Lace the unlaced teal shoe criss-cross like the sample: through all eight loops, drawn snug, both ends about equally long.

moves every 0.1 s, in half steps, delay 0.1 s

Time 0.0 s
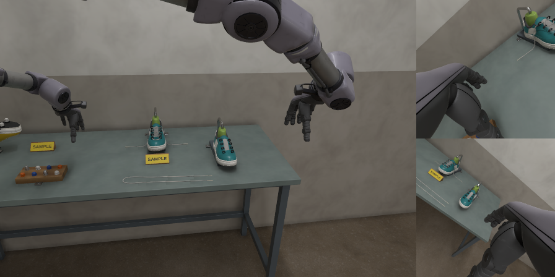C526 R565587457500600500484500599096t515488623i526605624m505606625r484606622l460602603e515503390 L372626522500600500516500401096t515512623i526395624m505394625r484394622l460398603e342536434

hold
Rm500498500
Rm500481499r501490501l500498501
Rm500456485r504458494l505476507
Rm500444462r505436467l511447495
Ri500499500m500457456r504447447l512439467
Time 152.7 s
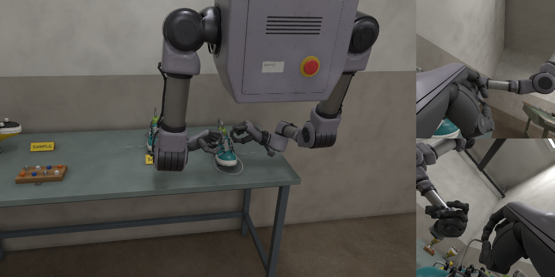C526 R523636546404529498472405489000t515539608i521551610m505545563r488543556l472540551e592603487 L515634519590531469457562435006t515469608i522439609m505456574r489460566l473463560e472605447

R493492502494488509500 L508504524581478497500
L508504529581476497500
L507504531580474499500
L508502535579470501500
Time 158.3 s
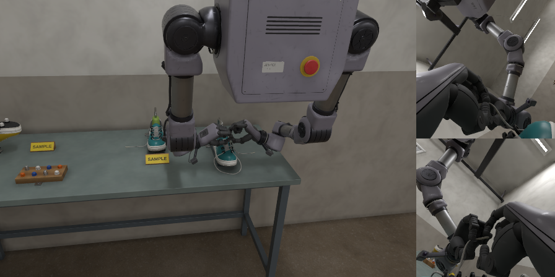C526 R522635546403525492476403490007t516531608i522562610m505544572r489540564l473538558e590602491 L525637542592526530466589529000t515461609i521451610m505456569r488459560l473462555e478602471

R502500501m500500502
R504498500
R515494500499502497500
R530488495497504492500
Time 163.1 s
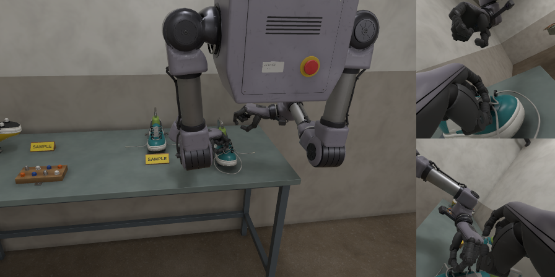C526 R530622540436577506424436511006t516531608i522562610m505544574r489540566l473538559e589606458 L518651542552584516428554456000t515460609i521451609m505456565r488458558l473461553e490606450

Lm500500502r500501502l500500501
Ll500500501
Lm500501502
Lr500500501l500500501
Lt500498499i500501499r500500501l500501501
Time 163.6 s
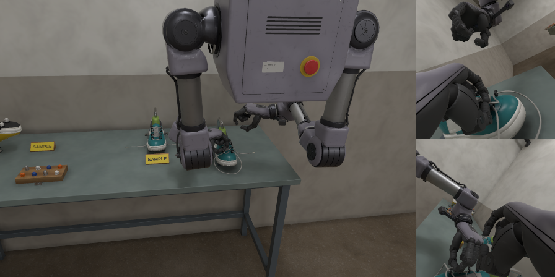C526 R530622540436577506424436511006t516531608i522562610m505544574r489540566l473538559e589606458 L518651542552584516428554456000t515460608i521451609m505456568r488459560l473461554e490606450

Lt500503500i500494500m500500503r500501503l500501503
Lt500508500i501489500m500500506r500501505l500501504
Lt500509500i501488500r500501505l500501504
hold
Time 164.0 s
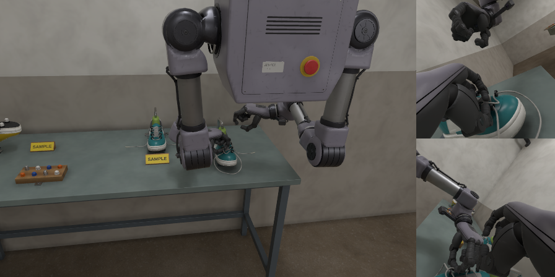C526 R530622540436577506424436511006t516531608i522562610m505544574r489540566l473538559e589606458 L518651542552584516428554456003t515467608i522441609m505457573r489460565l473462558e490606450

Lt500503500
Ll500500501
hold
L498498499
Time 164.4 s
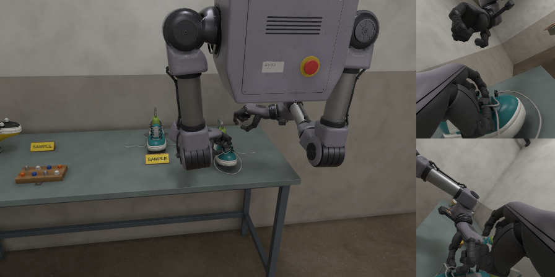C526 R530622540436577506424436511006t516531608i522562610m505544574r489540566l473538559e589606458 L518651542552584516428554456008t515470608i522437609m505457574r489460566l473463559e490606450

L496494499
L487484499504502500500
L480476503510504497500
L473482513518506492500
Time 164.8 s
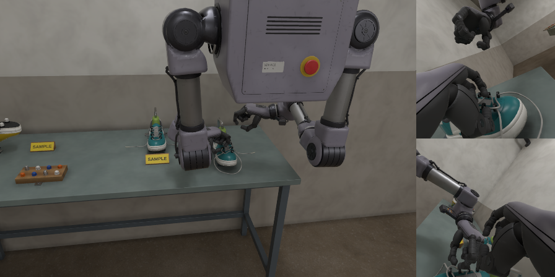C526 R530622540436577506424436511006t516531608i522562610m505544574r489540566l473538559e589606458 L515648542553583518428556459008t515470608i522437609m505457574r489460566l473463560e488606450

L473492524526510489500
L474498528531512486500
L476500529531512486500
L481500521521508489500
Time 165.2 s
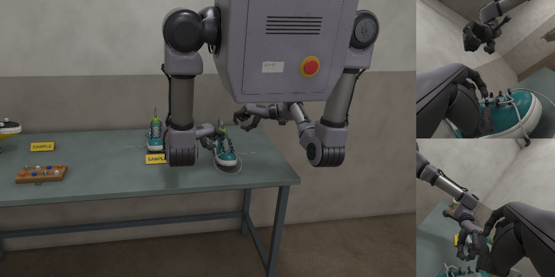C526 R530622540436577506424436511006t516531608i522562610m505544574r489540566l473538559e589606458 L510647548562572530431569478008t515470608i522437609m505457574r489460566l473463560e477605456

L492500510509502495500
hold
hold
L505500493490510505500t500499500
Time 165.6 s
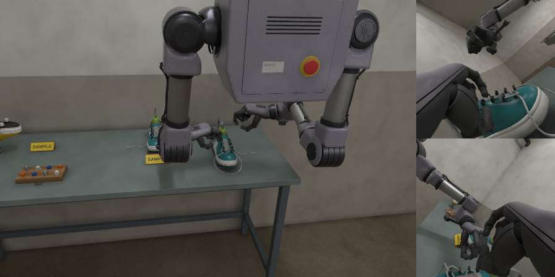C526 R530622540436577506424436511006t516531608i522562610m505544574r489540566l473538559e589606458 L509647550564570532432571481008t515470608i522437609m505457574r489460566l473463560e475605458

L507500488482520508500
L509500488477524508500t501496499i500503499m500500499r500500499l500500499
L508502486477524510500t500499500i500501500m500500501r500500501l500500499
L508502484477524510500m500500501r500500501l500500499
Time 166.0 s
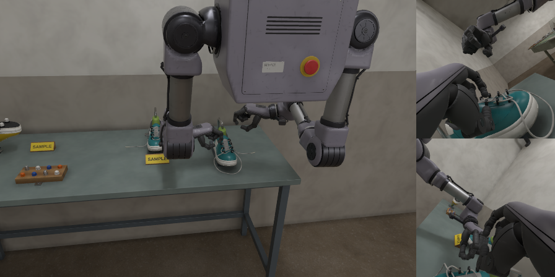C526 R530622540436577506424436511006t516531608i522562610m505544574r489540566l473538559e589606458 L511647546563577511425564482005t516467608i522439609m505457574r489460566l473463559e477604464

L510504485477524510500t500498499i500502499m500500499r500500499l500500499
L514510486479522509500t500501500i500500501m500499500r500500499l500500501
L517514489484516507500t500498499i500502499m500500499l500499500
L516516493490510503500t500501501i500500501m500500501r500500501l500500501
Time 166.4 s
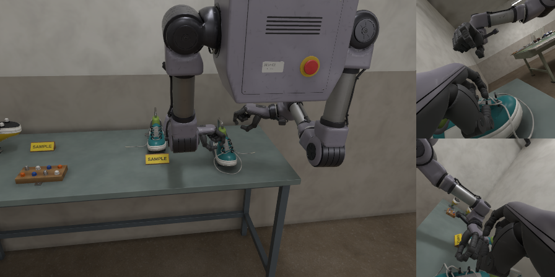C526 R530622540436577506424436511006t516531608i522562610m505544574r489540566l473538559e589606458 L513649542558581490419557485004t516467608i522439609m505456574r489460565l473462559e481602471

L512516496
L509512499
L505510498
hold
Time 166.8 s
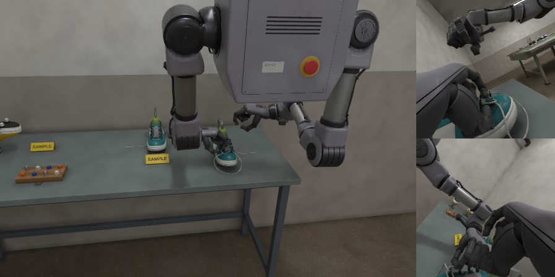C526 R530622540436577506424436511006t516531608i522562610m505544574r489540566l473538559e589606458 L516652542558580488419557486004t516467609i522440610m505456574r489460566l473462559e482602473

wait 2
Lt500496500i500504500
Lt500495500i500505500
Li500505500
Lt500496500i500505500
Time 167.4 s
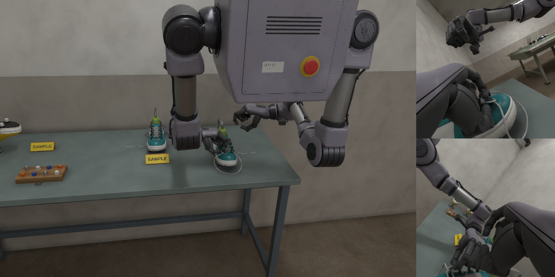C526 R530622540436577506424436511006t516531608i522562610m505544574r489540566l473538559e589606458 L516652541558581488419556486000t516464609i522443610m505456574r489460566l473462559e482602473

Lt500497500i500505500
Lt500497500i500505500
L502500501t500496500i500505499
Lt500495499i500505498
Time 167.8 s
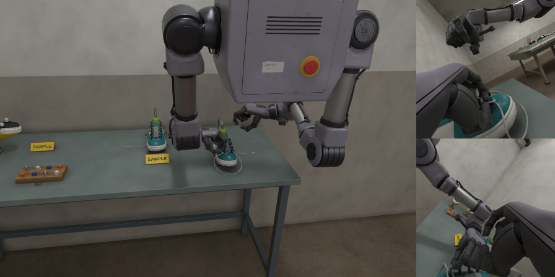C526 R530622540436577506424436511006t516531608i522562610m505544574r489540566l473538559e589606458 L516652541558581488419556486000t516461609i521448610m505456574r489460566l473462559e482602473

Lt500495499i500505498
Lt500499499i500501499
Lt501496497i500504497m500500499r500500499l500500499
Lm500500497r500500497l500500498
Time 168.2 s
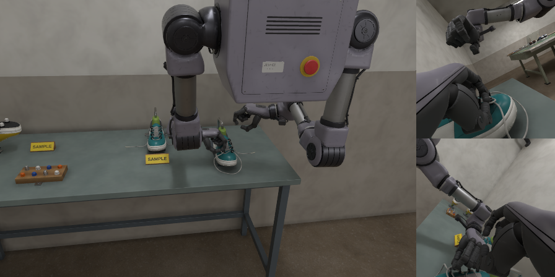C526 R530622540436577506424436511006t516531608i522562610m505544574r489540566l473538559e589606458 L516652542558581488419557486000t515460610i521449610m505456574r489460566l473463559e482602473

Ll500500497
L503500499503490503500m500500497r500500497
L503498499505480504500m500500497r500500497l500499498
L506498496507474503500m500500497r500499498
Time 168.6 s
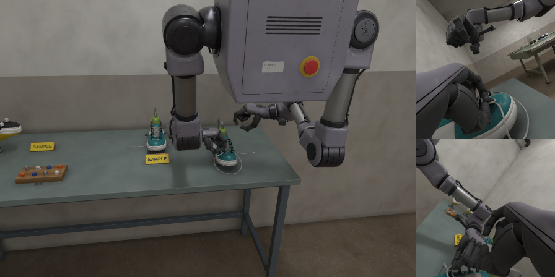C526 R530622540436577506424436511006t516531608i522562610m505544574r489540566l473538559e589606458 L516652542557582492419556482000t515460609i521450610m505456571r489460563l473463556e483603468

L505498498507474503500l500499499
L506498500507474503500r500499499
L506498500507474503500
L507498498509474504500
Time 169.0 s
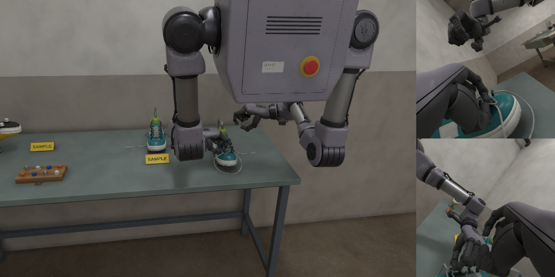C526 R530622540436577506424436511006t516531608i522562610m505544574r489540566l473538559e589606458 L517651542556583507422555470000t515460609i521450610m505456569r488459561l473461555e487605457

L505498498510474502500
L504500500513476501500
L504500501515480500500
L501500503511488500500
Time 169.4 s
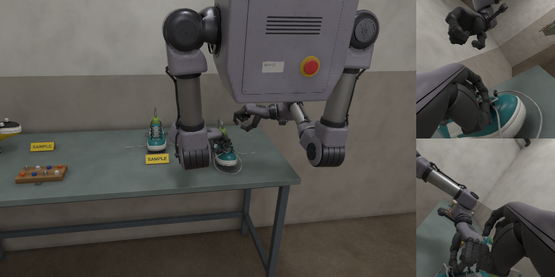C526 R530622540436577506424436511006t516531608i522562610m505544574r489540566l473538559e589606458 L518651543552582524427557461000t515460609i521450610m505456568r488459560l473461555e491606448

hold
hold
hold
hold
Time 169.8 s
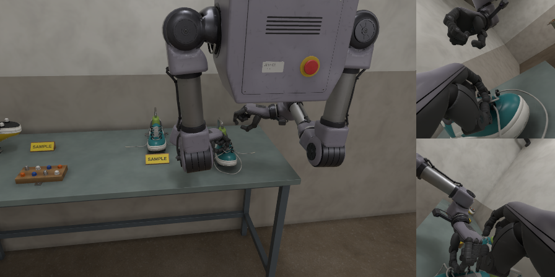C526 R530622540436577506424436511006t516531608i522562610m505544574r489540566l473538559e589606458 L518651543551581528429558460000t515460609i521450610m505456568r488459560l473461555e491606447

hold
Lt501496498i500503498
Lt500501499i500498499m500500502r500501502l500500501
Lt501506500i501491500m500500504r500501504l500501503
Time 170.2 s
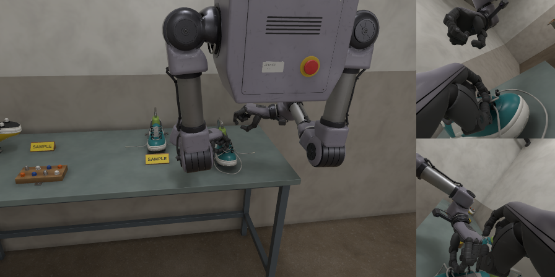C526 R530622540436577506424436511006t516531608i522562610m505544574r489540566l473538559e589606458 L518651543551581528429558460000t515460609i521449610m505456569r488459560l473461555e491606447

Lt500509500i501489500m500500505r500501505l500501504
Lt500508500i501490500m500500504
Lr500500502
Li500498500
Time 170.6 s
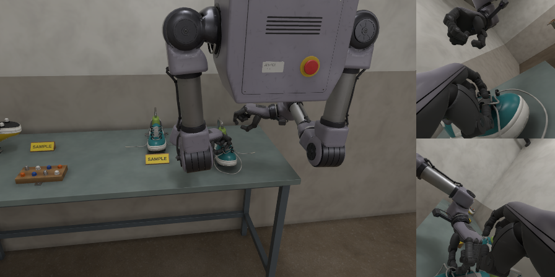C526 R530622540436577506424436511006t516531608i522562610m505544574r489540566l473538559e589606458 L518651543551581528429558460006t515469609i522438609m505457574r489460565l473462559e491606447

hold
hold
L499496497
L493488497503502499500
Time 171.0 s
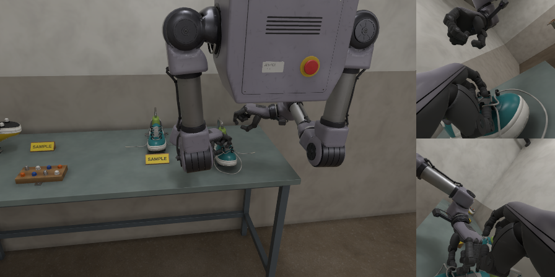C526 R530622540436577506424436511006t516531608i522562610m505544574r489540566l473538559e589606458 L518651543551581528429558460008t515470608i522437609m505457574r489460566l473462559e491606447

L484480498505504498500
L476480506509506495500
L472486517513510490500
L472494528516514487500
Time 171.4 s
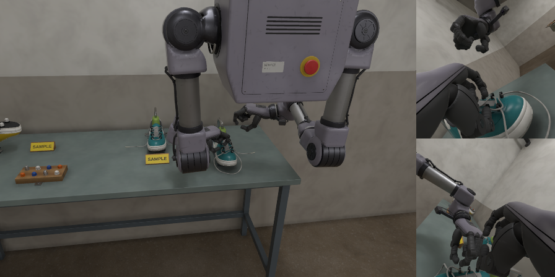C526 R530622540436577506424436511006t516531608i522562610m505544574r489540566l473538559e589606458 L514647543554579530429562466008t515470608i522437609m505457574r489460566l473462559e484606448

L472498532518516488500
L478500528515514489500
L488500515509508493500
hold
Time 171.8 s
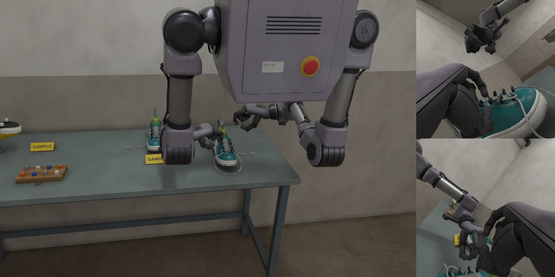C526 R530622540436577506424436511006t516531608i522562610m505544574r489540566l473538559e589606458 L509646550564570532432571480008t515470608i522437609m505457574r489460566l473462559e475605458

L501500498
hold
L501500498498502499500t501498500i500502500
L502504490492510493500t501497499
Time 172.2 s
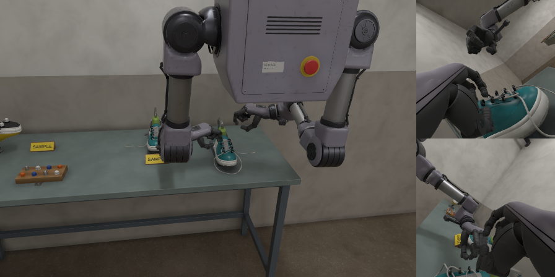C526 R530622540436577506424436511006t516531608i522562610m505544574r489540566l473538559e589606458 L509646549564569532432571481008t515470608i522437609m505457574r489460566l473462559e475605458

L503506482488518487500t500499500i500501500
L501506481486522486500
L503504482486522486500t500498499i500502499m500500499r500500499l500500499
L505506481484522485500t501496499i500504499m500500497r500500497l500500497
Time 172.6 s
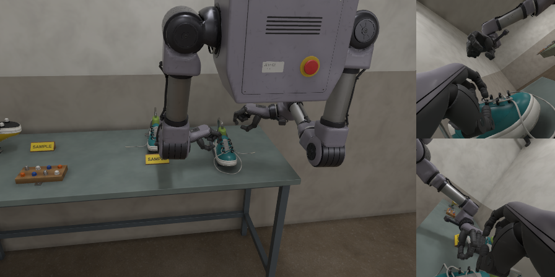C526 R530622540436577506424436511006t516531608i522562610m505544574r489540566l473538559e589606458 L510647545573566518437576483005t515468608i522439609m505457574r489460566l473462559e472604464

L510510480485520488500
L517514485489516489500t500502501i500499501m500500501r500500501l500500501
L519514490494510493500t499502501i500498501
L519514497
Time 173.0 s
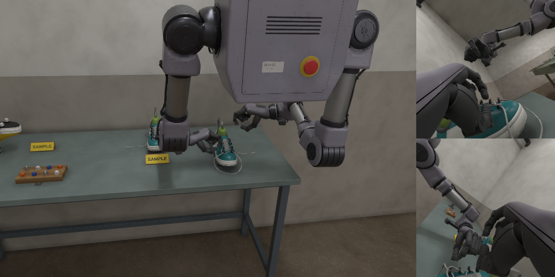C526 R530622540436577506424436511006t516531608i522562610m505544574r489540566l473538559e589606458 L513650541580559502442580484002t516466608i522441609m505457573r489460564l473462558e473602472

L515512500
L511508500
L506504500
hold
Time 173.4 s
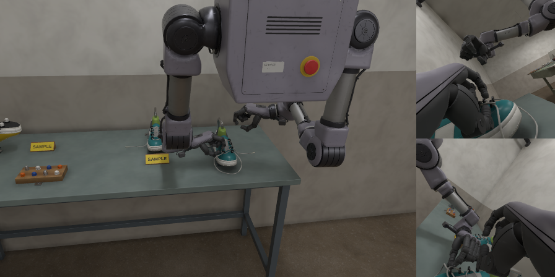C526 R530622540436577506424436511006t516531608i522562610m505544574r489540566l473538559e589606458 L516651541581559501442580485004t515467608i522440609m505456574r489460566l473462559e475601473

hold
Lt500499500i500501500
L500500500498500499500t500495500i499504500
Li499505500
Lt500496500i499505500
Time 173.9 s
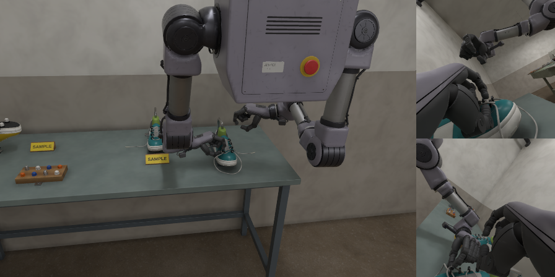C526 R530622540436577506424436511006t516531608i522562610m505544574r489540566l473538559e589606458 L516652541581559501442580484000t515463608i522443610m505456574r489460566l473462559e475601473

Lt500497500i499505500
Lt500497500i499505500
Lt500497500i499505500
Lt500496500i499505499
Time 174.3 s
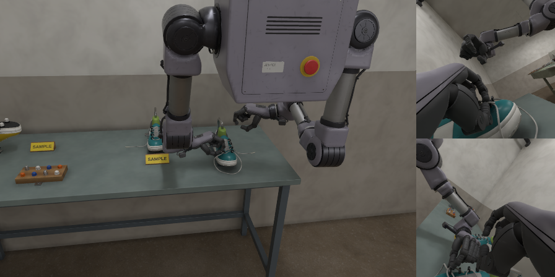C526 R530622540436577506424436511006t516531608i522562610m505544574r489540566l473538559e589606458 L516652541581559501442580484000t515461609i521448610m505456574r489460566l473462559e475601473

Lt500496500i499505499
Lt500495499
Lt500494499i500501499
Lt501497498i500503498
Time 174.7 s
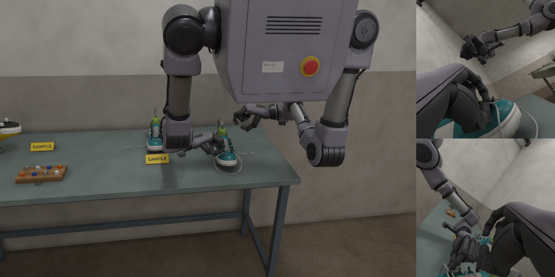C526 R530622540436577506424436511006t516531608i522562610m505544574r489540566l473538559e589606458 L516651541581559501442580484000t515459610i521449611m505456574r489460566l473462559e475601473

Lt501495497i499505496m500500498r500500498l500500499
Lt501494496i499507496m500500497r500500497l500500497
Lm500500497
Lm500500497r500500497
